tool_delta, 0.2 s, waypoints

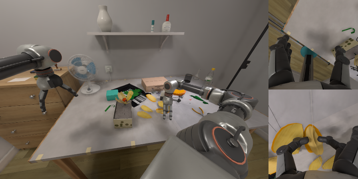R 260 552 544, -1 99 -10, -15 -10 -98, 21, tips 0 -20 129, 23 102 129, 0 19 131, -23 102 129. L -402 307 383, 0 100 0, 71 0 71, 126, tips 0 76 145, 23 -74 147, 0 -74 147, -23 -74 147. Base. Camera 561, 0 53 85, 100 0 0

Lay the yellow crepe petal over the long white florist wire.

R500501491500500500501t500500500i500500500m500500500r500500500 L500500500 B500500500
